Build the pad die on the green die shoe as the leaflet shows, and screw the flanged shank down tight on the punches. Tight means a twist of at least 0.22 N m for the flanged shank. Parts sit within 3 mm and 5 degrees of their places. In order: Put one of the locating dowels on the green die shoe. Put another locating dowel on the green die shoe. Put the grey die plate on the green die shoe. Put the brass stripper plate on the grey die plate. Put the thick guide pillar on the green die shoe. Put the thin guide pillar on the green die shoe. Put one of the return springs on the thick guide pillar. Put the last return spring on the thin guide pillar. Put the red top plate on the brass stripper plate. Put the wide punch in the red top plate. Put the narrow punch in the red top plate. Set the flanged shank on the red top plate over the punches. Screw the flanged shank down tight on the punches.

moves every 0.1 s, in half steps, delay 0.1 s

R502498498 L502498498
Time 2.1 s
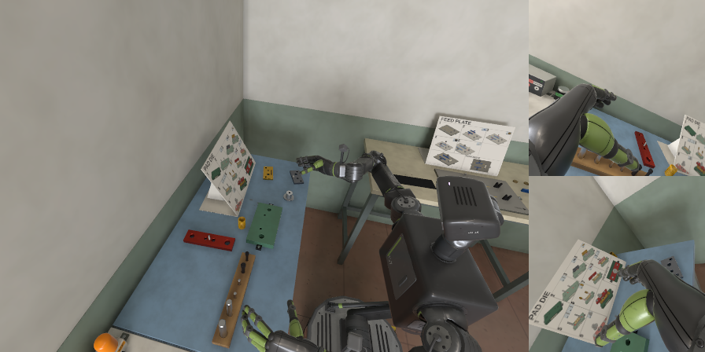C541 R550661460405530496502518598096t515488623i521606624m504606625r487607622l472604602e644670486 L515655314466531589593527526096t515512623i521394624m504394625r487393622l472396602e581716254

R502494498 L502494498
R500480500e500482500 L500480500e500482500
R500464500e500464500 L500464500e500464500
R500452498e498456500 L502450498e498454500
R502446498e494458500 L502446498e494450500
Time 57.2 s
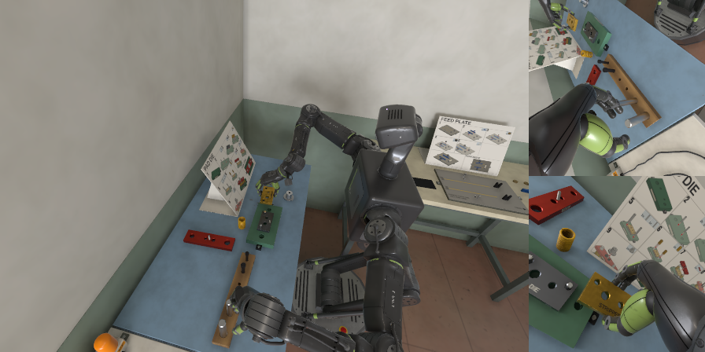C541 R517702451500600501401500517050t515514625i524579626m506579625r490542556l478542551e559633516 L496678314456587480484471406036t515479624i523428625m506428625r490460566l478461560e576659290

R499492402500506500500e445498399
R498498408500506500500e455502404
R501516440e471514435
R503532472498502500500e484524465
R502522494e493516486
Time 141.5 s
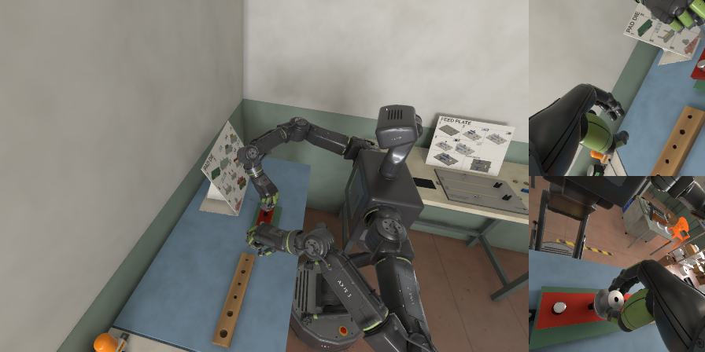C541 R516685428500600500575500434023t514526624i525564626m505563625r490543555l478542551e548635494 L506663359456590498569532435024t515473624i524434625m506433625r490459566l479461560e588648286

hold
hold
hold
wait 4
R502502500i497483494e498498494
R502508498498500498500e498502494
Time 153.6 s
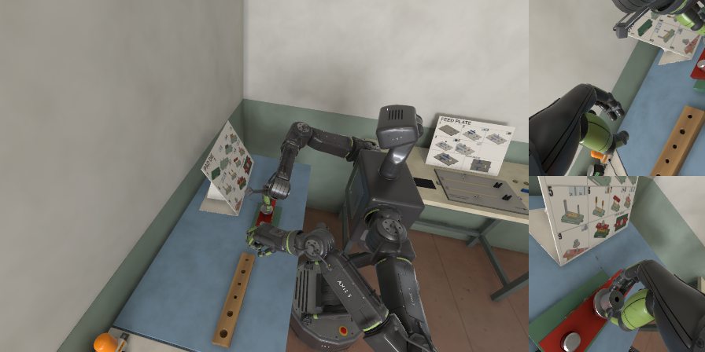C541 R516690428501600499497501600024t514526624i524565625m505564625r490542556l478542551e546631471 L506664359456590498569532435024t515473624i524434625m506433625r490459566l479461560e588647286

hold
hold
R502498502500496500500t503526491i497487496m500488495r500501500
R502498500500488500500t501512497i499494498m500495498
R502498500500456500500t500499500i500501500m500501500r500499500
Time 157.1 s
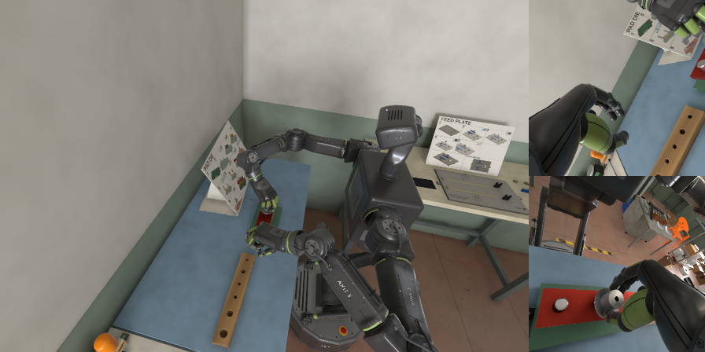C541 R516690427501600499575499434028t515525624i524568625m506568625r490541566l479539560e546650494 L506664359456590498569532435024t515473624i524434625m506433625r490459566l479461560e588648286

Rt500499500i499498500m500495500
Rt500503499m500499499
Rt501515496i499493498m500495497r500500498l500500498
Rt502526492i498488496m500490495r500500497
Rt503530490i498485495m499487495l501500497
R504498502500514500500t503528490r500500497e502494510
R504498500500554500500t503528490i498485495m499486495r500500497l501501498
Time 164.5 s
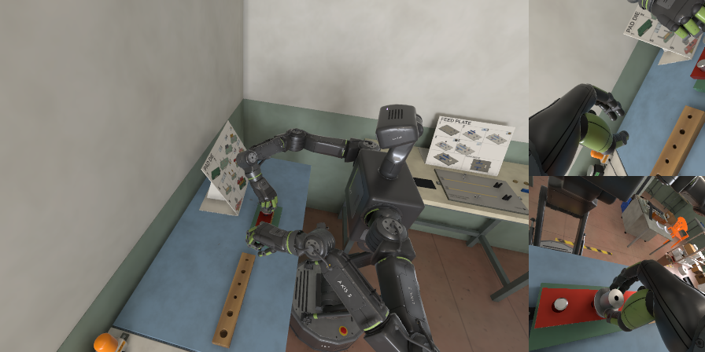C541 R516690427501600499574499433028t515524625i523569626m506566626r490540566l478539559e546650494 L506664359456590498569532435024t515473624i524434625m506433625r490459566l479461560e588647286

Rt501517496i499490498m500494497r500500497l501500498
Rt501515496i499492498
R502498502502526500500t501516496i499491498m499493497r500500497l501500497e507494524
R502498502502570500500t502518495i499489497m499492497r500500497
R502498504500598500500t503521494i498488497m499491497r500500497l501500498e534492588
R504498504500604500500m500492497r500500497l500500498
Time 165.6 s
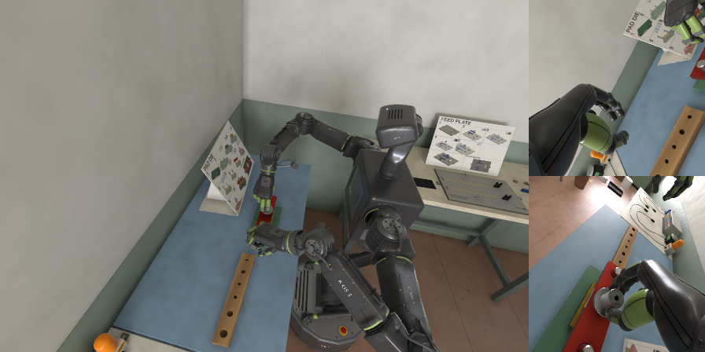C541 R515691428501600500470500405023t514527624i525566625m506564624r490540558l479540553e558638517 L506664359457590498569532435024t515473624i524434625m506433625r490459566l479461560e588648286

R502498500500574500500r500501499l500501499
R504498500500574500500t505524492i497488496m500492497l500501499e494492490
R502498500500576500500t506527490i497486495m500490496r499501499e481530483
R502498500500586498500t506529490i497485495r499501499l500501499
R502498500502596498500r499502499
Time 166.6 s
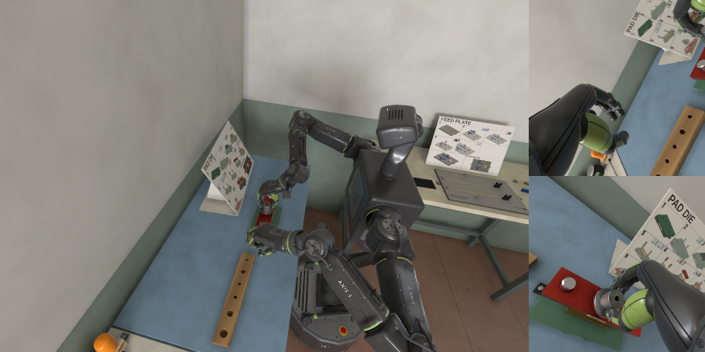C541 R516691428500600498412501547023t513527624i524566625m506565625r490543556l478542551e548628489 L506663359456590498569532435024t515473624i524434625m506433625r490459566l479461560e588648286

R502498500502608498500
R502498500502608498500t508528490m500489496e483534427
R504498500500606498500e487536435
R504498500500582498500e496512450
R504498500500540498500
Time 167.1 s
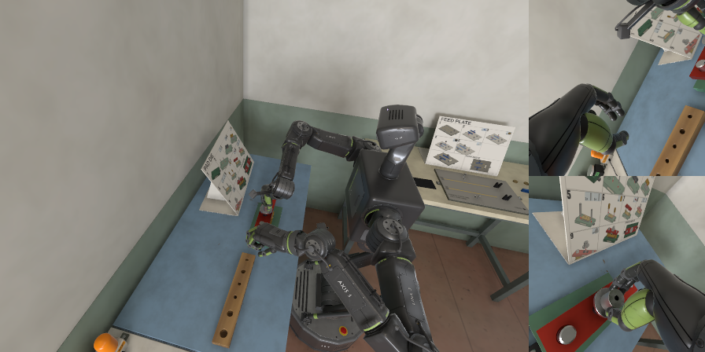C541 R516691428500600499489501599023t514527624i524566625m506565625r490543556l478542551e546631471 L506664359456590498569532435024t515473624i524434625m506433625r490459566l479461560e588648286

hold
R504498502500502498500
hold
R502498502500498498500t503515496i499492498m500495498
Rt499500500i500500501m500501500
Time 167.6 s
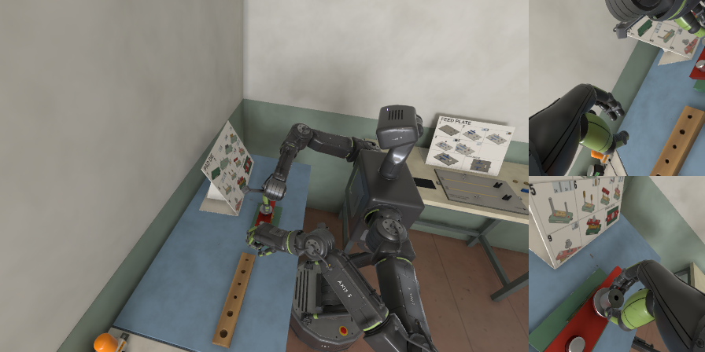C541 R516691428500600500500500600023t515527624i524566625m506564625r490543556l478542551e546631470 L506664359456590498569532435024t515473624i524434625m506433625r490459566l479461560e588648286

R502498502500474500500t500498500i500502500m500502500
R502498502498434500500t500496500i500504500m500504500
R502498502498408500500t500493500i500507499m500507500r500499502l500499501
R504498502498400500500i500505500m500507500r501497503l501497503e505496564
R504498502498396500500t500497500m500504500r500499505l501498506
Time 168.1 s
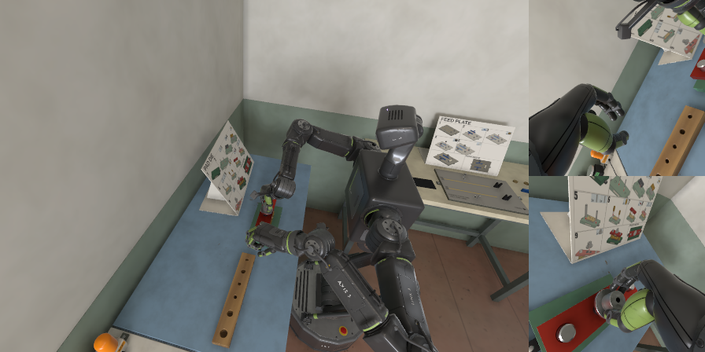C541 R516691428501600499449501586035t515521624i524572625m506571625r490542557l478542551e547628481 L506664359456590498569532435024t515473624i524434625m506433625r490459566l479461560e588647286

R502498502498396502500r500499504l501499504
R502498502498396502500t500501500r500501505l500500503
R504498502498396500500r500499505l500500502e528506587
R504498502498396500500
R502498502498396502500l500500502e536518586
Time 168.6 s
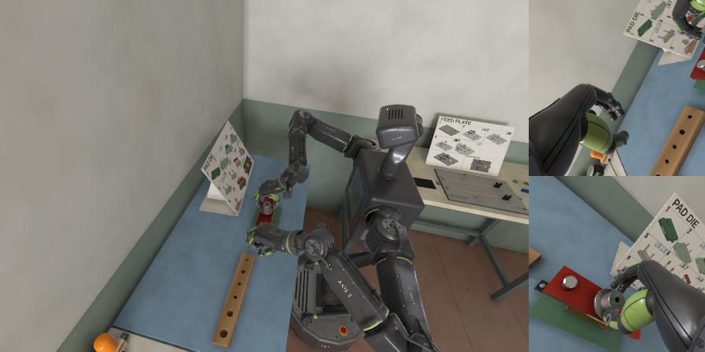C541 R516691428501600500400501505039t515520624i524573626m506573625r490541564l478540557e553630505 L506664359456590498569532435024t515473624i524434625m506433625r490459566l479461560e588647286

R502498502498400502500r500500501
R502498502498410500500
R500498502496418500500l501500501
R498498502496424500500
R500500502498426500500
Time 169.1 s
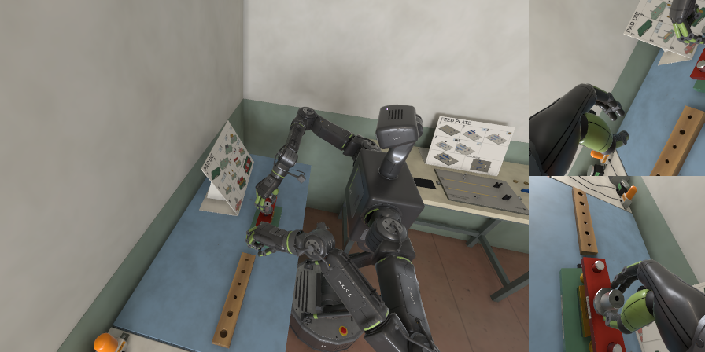C541 R516691428500600500433500426039t515520624i524573626m506573625r490540566l478540559e559636518 L506664359456590498569532435024t515473624i524434625m506433625r490459566l479461560e588648286

R502500500498424500500
R502498502498420500500
R502498502500414500500
R502498500500406502500
R502498500498400502500
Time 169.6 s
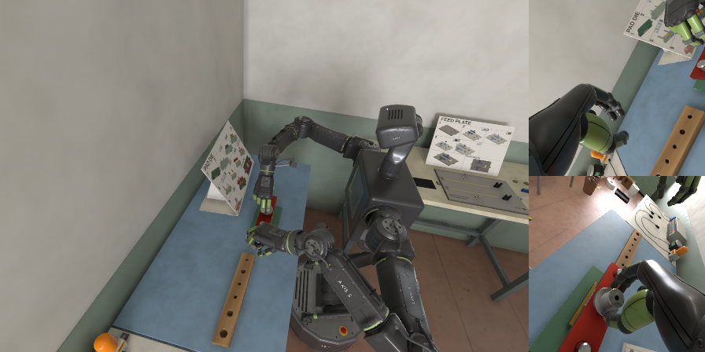C541 R516691428501600500502500400039t515520624i524573626m506573625r490540566l479540559e554648511 L506664359456590498569532435024t515473624i524434625m506433625r490459566l479461560e588648286

R502498500498396502500
R502498500500396502500e462500406
R504498500500426500500
R502498502502468500500
R502498504
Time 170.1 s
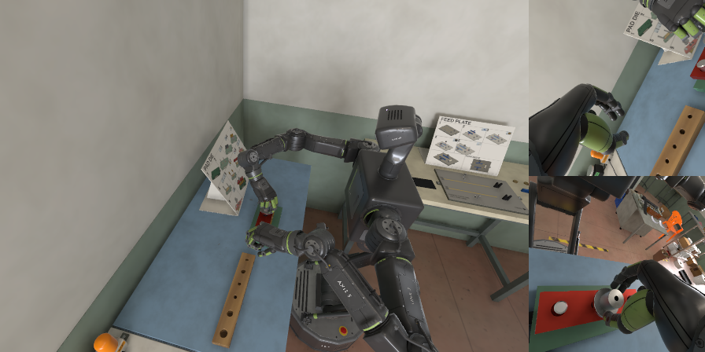C541 R516691427501600499573498431038t515520624i524573626m506573625r490540566l479540559e547651495 L506664359456590498569532435024t515473624i524434625m506433625r490459566l479461560e588648286

hold
hold
hold
Rt500505500i500494500m500496500
hold
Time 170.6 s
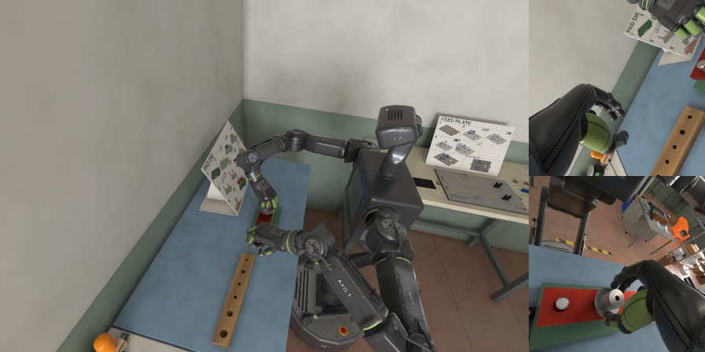C541 R516691428501600500575499434038t515520624i524573626m506573625r490540566l479540559e546650493 L506664359456590498569532435024t515473624i524434625m506433625r490459566l479461560e588648286

Rt500505500i500494500m500496500
Rt500504500i500494500m500496500
Rt500504500i499499499m500496500
Rt500499500i499499499m500496500
Rm500498500
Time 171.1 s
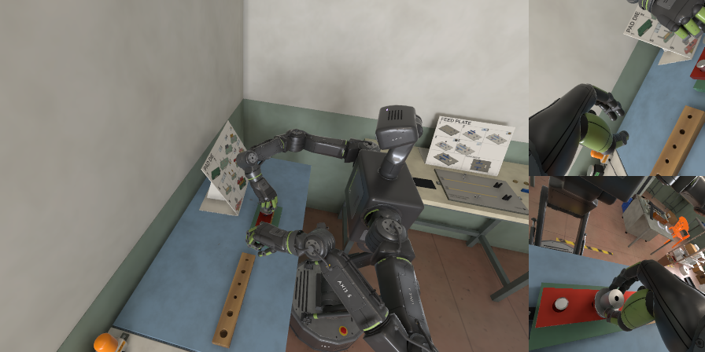C541 R516690427501600500575499433028t515525625i524568625m506567625r490540566l479540559e546650493 L506664359456590498569532435024t515473624i524434625m506433625r490459566l479461560e588648286

Rt501509498i499492499m500497499
Rt502521494i499487497m500492496r500500497l500500498
Rt503530489i498482495m499487494
R502498502500514500500r500500497l501500497
R502498502500552500500t503528490r500500497
R502498502500588500500r500500497l501501498e530496582
R504498504500602500500l500500498
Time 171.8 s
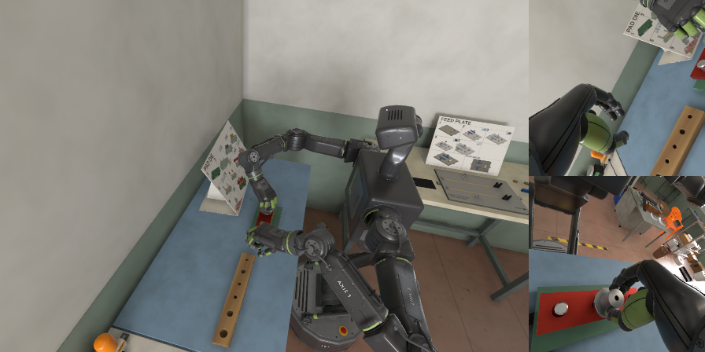C541 R515691427501600500554500416023t514528624i524566626m505565624r490540562l479540556e550650503 L506664359456590498569532435024t515473624i524434625m506433625r490459566l479461560e588648286

R504498502500602500500i497483494r500500497l500500498
R502498502500594500500e535466560
R502498502500588500500t506527490m501489496r500501497l500501498e530442541
R502498502500582500500t506524492i497485495m501491497l500501498
R502498502500578500500t506523492r500501498
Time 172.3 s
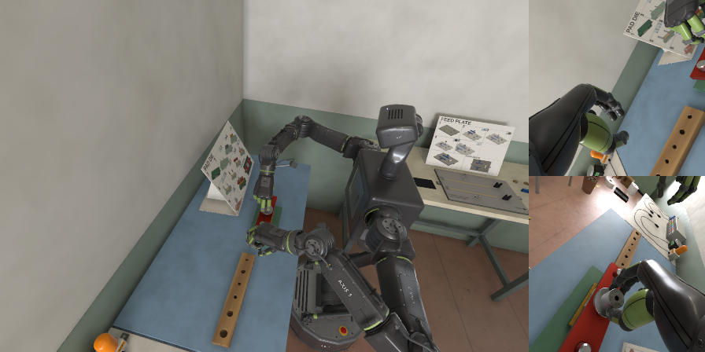C541 R515691428501600500468500405023t513528624i525566625m506565624r490541558l479540553e559639518 L506664359456590498569532435024t515473624i524434625m506433625r490459566l479461560e588648286

R502498500500576500500t506527490i497484495m500490496r500501498l500501498e506462498
R504500500500578500500t506524492i497485496m500491497e495482486
R504498500500582498500t506527490i497484495m500490496r499501499
R502498500500588498500t506529489i497483494m500489496r499502499
R502500500502598498500
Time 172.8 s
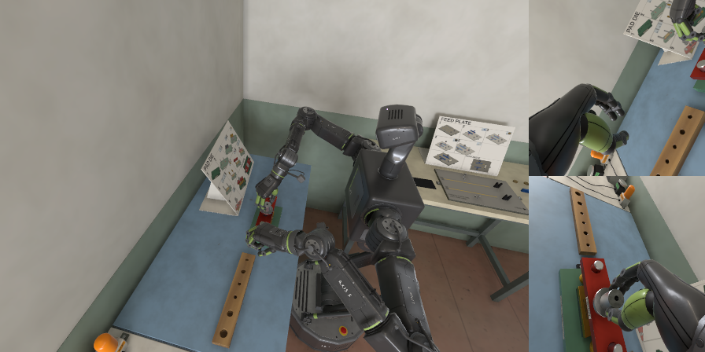C541 R516691428501600499412500452023t514527624i524566626m506565624r490542556l478542551e557632513 L506664359456590498569532435024t515473624i524434625m506433625r490459566l479461560e588648286

R502500500502604500500r500501500
R502498500502606500500e465476404
R502498500502608498500
R502498500504608498500
R502500498504606498500t508529489e481492401
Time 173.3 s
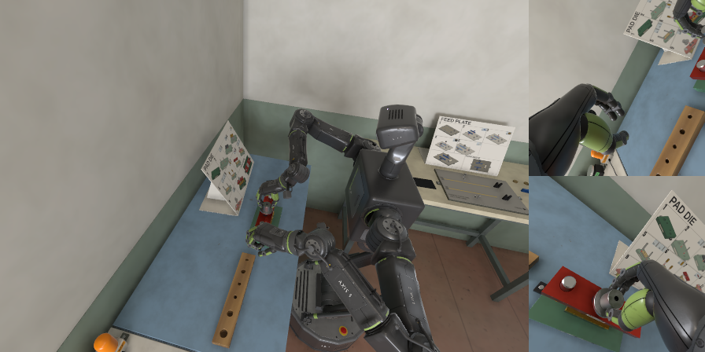C541 R516691428500600498407501536023t513527624i525565625m506565624r490543556l478542551e550628495 L506663359456590498569532435024t515473624i524434625m506433625r490459566l479461560e588648286

R502498500502606498500
R502498500502606498500
R504500500500606498500e489524431
R504498500500586498500e496508448
R502498500500544498500
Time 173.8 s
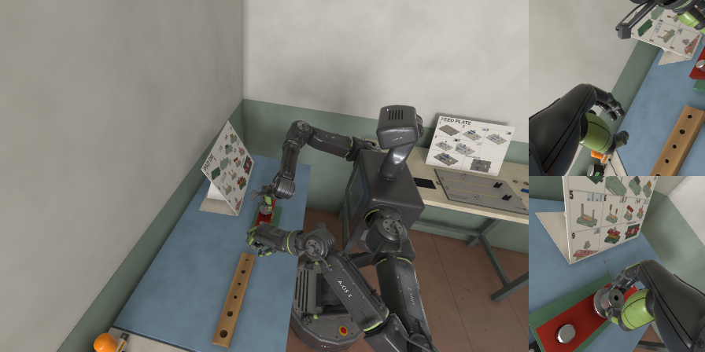C541 R516691428500600499488501599023t514528624i525566625m506565624r490543556l478542551e546630471 L506663359456590498569532435024t515473624i524434625m506433625r490459566l479461560e588648286

R502498500500514498500
hold
hold
R504498502500498498500t504517495i498490497m500494498
R504498502500488498500t500502500i500499500m500499500
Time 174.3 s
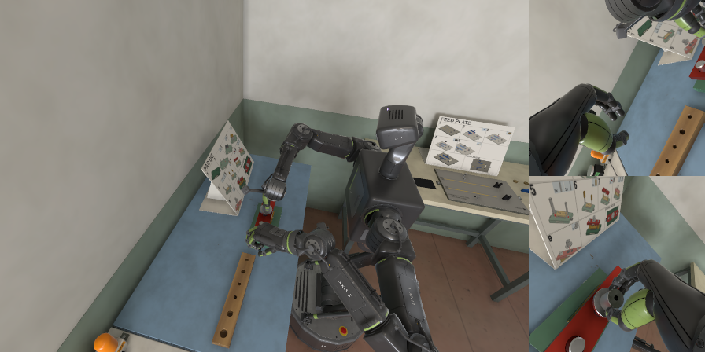C541 R516691428500600500499500600023t515527624i525566625m506565624r490543556l478542551e546631470 L506664359456590498569532435024t515473624i524434625m506433625r490459566l479461560e588648286

R502498502498454498500t500498500i500502500m500502500
R502500502498420500500t500496500i500504500m500504500
R504500502498402500500t500493500i500507500m500507500r500499502l500499501e503498558
R504498502500396500500i499506500m500508500r500498504l500498504
R502498502500396500500i499503500m500504501r500497505l501498506
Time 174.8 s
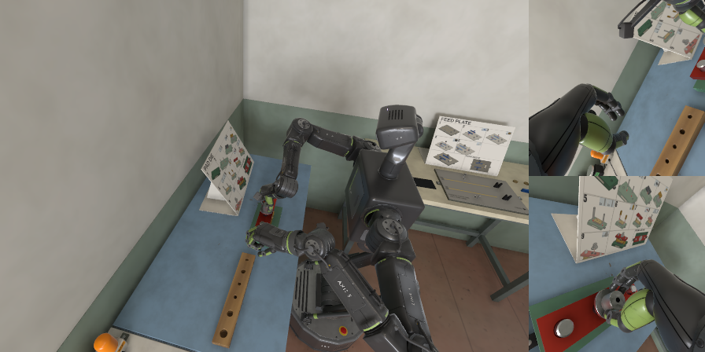C541 R516691428501600499441501581035t515521624i525572626m506571625r490542557l478541551e547629483 L506663359456590498569532435024t515473624i524434625m506433625r490459566l479461560e588647286

R502498502498396500500t500499500m500501500r500499506l500500504
R504498502498396500500t500501500l501500502e526500591
R504498502498396502500r500500504l500500502
R502498502498396502500r500500502
R502498502498398500500r500500502l500500502e534522578
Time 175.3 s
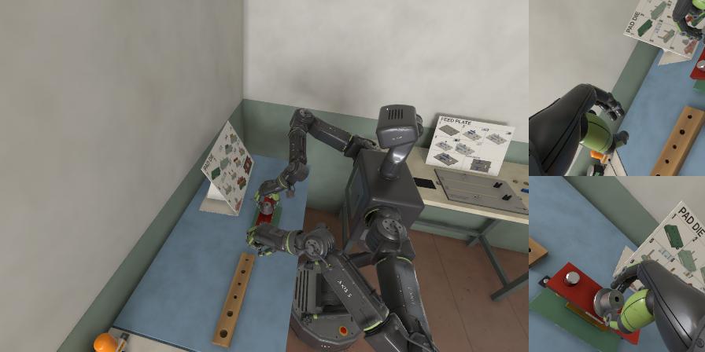C541 R516691428501600500400501494039t515520624i524573626m506573625r490540564l478540557e554631507 L506664359456590498569532435024t515473624i524434625m506433625r490459566l479461560e588647286

R500498502496406500500
R500498502496416500500r500500501l501500501
R500498502498422500500
R500498500498424500500
R500498500498424500500l500499501
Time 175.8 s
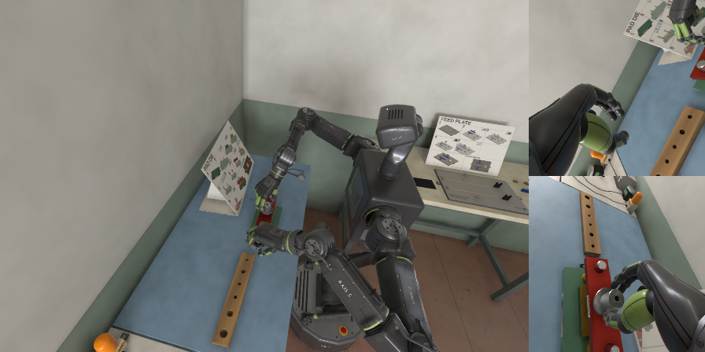C541 R516691428500600500438500422038t515520624i524573626m506573625r490541566l479540559e559637518 L506664359456590498569532435024t515473624i524434625m506433625r490459566l479461560e588647286

R502500502498422500500
R502500502498420500500
R502498502498416500500
R502498500500406502500
R502500500500398502500
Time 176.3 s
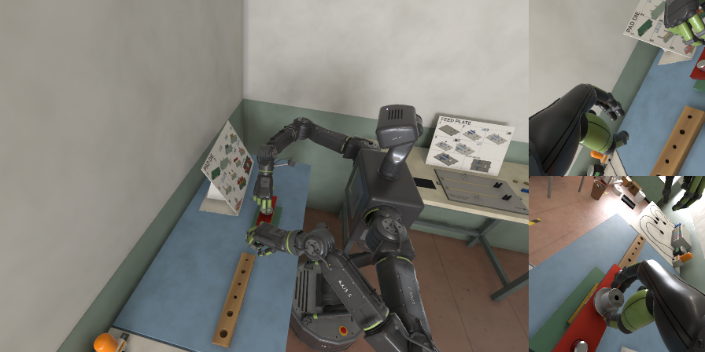C541 R515691428501600499500499400038t515520624i524573626m506573625r490540566l478539559e555647513 L506664359456590498569532435024t515473624i524434625m506433625r490459566l479461560e588647286

R504500500500394502500
R504498500500404502500e466500410
R502498502500442500500
hold
R504498504
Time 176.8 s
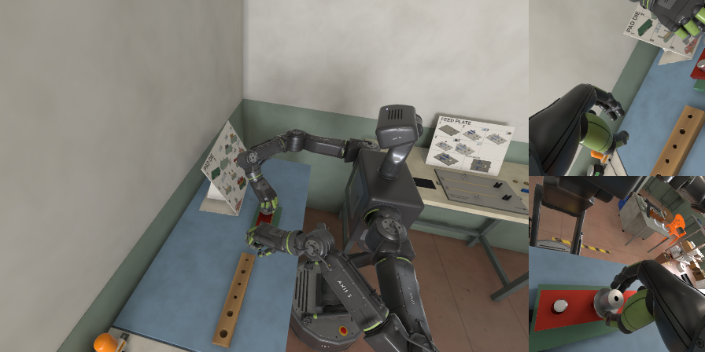C541 R516691427501600499575498433038t515520624i524573626m506573625r490540566l478539559e546651494 L506664359456590498569532435024t515473624i524434625m506433625r490459566l479461560e588647286

hold
Rt500505500i500495500m500496500
hold
Rt500505500i500494500m500496500
Rt500504500i500494500m500496500
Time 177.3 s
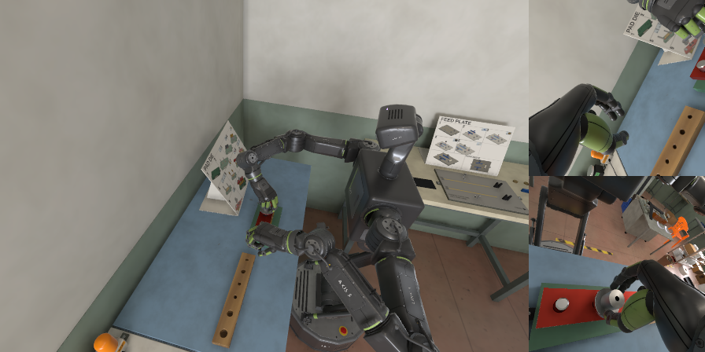C541 R516691427501600499574499433030t515524624i524569626m506570625r490540566l478539559e546651493 L506664359456590498569532435024t515473624i524434625m506433625r490459566l479461560e588647286

Rt500504500i500494500m500496500
Rt500499500i500499500m500496501
Rm500496500
Rt501509498i499494498m500498499
Rt502520495i498488497m500493497r500500497l501501498
Rt502523493i498487496m500491496
R502498502500510500500r500500497l501501497
